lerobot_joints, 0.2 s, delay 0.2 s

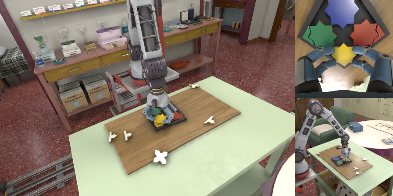R joints 17 25 124 0 31 -55, 729 -129 32, 1 0 -100, 79 62 0, 39, tips 18 -28 131, 18 27 131, -18 27 131, -18 -27 131. Torso joints 336. Base. Camera 1244 -395 557, -76 32 -57, 46 88 -12
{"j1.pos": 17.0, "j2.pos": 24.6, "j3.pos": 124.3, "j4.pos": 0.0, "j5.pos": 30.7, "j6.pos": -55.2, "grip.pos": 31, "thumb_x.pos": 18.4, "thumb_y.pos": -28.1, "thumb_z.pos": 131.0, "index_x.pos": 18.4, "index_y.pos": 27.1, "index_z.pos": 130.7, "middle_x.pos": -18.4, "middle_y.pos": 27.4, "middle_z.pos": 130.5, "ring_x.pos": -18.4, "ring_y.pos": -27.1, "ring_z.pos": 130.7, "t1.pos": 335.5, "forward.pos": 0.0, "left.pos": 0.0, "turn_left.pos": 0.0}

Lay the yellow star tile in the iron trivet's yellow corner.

{"j1.pos": 17.0, "j2.pos": 25.1, "j3.pos": 124.4, "j4.pos": 0.0, "j5.pos": 30.1, "j6.pos": -55.2, "grip.pos": 33, "thumb_x.pos": 18.4, "thumb_y.pos": -29.1, "thumb_z.pos": 131.0, "index_x.pos": 18.4, "index_y.pos": 28.1, "index_z.pos": 130.7, "middle_x.pos": -18.4, "middle_y.pos": 28.4, "middle_z.pos": 130.5, "ring_x.pos": -18.4, "ring_y.pos": -28.1, "ring_z.pos": 130.7, "t1.pos": 335.5, "forward.pos": 0.0, "left.pos": 0.0, "turn_left.pos": 0.0}
